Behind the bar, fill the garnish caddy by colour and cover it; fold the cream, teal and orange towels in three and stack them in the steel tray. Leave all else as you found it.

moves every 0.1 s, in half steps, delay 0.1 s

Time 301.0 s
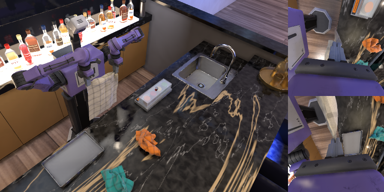C547 R435722477501600499575499434003e360692448 L473732521500600499576499434003e506699594

R481548518502500501500 L481548518
R492550507 L493548506
R512540488 L514540489
R528528473 L529528474
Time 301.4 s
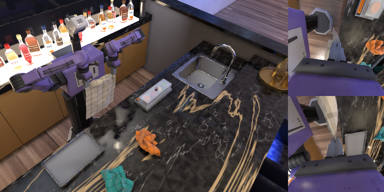C547 R431730480500600500575500434003e358695446 L469739524500600500575499434003e508702596

R541518464 L543518464
R544516461 L544516461
R546518462 L543518463
R541520464 L539518467
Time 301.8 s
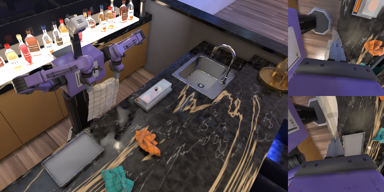C547 R438733474500600500575500434003e361696444 L476743518500600500575500434003e509703594

R529514474 L528514477
hold
hold
hold
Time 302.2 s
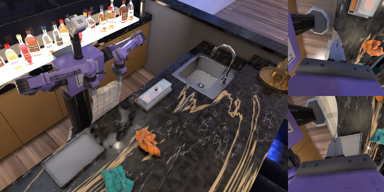C547 R443735470500600500575500434003e364696443 L480745514500600500575500434003e510704591

hold
hold
hold
hold
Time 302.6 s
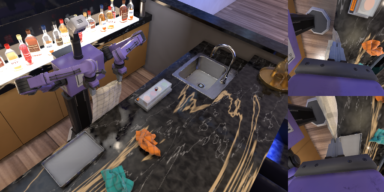C547 R442735470500600500575500434003e364696443 L480745514500600500575500434003e510704591

R512508488 L514506489
R526518477 L525514478
R538526465 L536522468
R544528461 L540526465
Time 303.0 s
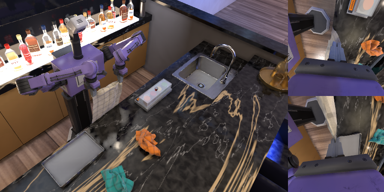C547 R445737468500600500575500434003e365697443 L482746512500600500576500434003e510705591

R543530463 L540528465
R542530466 L536528468
R539530467 L536526470
R537532466 L536528470500500500500
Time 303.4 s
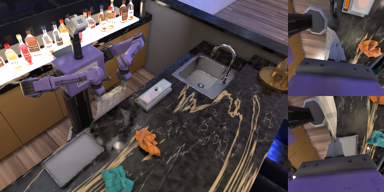C547 R452742462500600500575500434003e371698442 L489751507500600500575500434003e511706587

R538532465 L536528468
R540534465 L536530468
R540534465 L536532468
R537536466 L536532470
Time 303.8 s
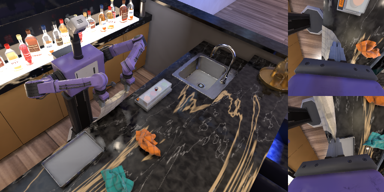C547 R459747456500600500575500434003e376700441 L495756501500600500575500434003e512708584

R536536468 L535534472
R536538468 L533534471
R536538468 L533536471
R536540468 L533536471
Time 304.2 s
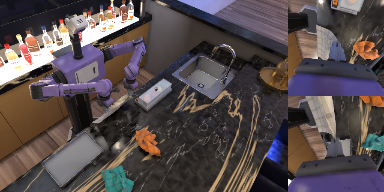C547 R466754450500600500575500434003e383703440 L502762496500600500576500434003e513711579

R534540469 L533536471
R534540469 L533536471
R534540469 L533536471
R534540469 L532536473
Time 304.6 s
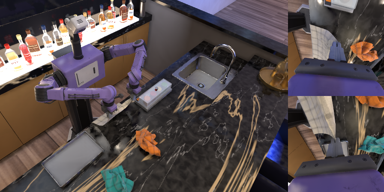C547 R472761445500600500575500434003e388706439 L507768491500600500575500434003e514714574

R534542469 L532536473
R535542472 L529538474
R533542471 L529538474
R532544473 L529538476
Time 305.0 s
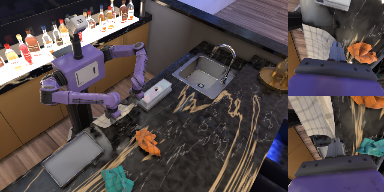C547 R477768440500600500575500434003e394710439 L512775486500600500575500434003e514718570

R531544470 L529536474
R532544473 L529536474
R534542469 L532534473
R536538470 L532532473
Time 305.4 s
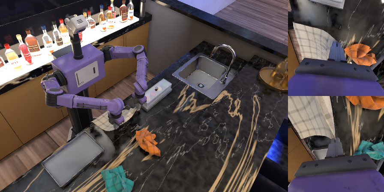C547 R482775436500600500575500434003e398713439 L517780482500600500575500434003e514720567

R537534466 L535528472
R539532467 L534526469
R539526467 L534522469
R536524470 L530518472
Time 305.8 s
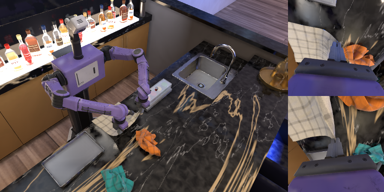C547 R489781430500600501575501434003e405718441 L522785478500600500575501434003e512724561

R527518475 L525512478
R520512480 L518508484
hold
L503502497
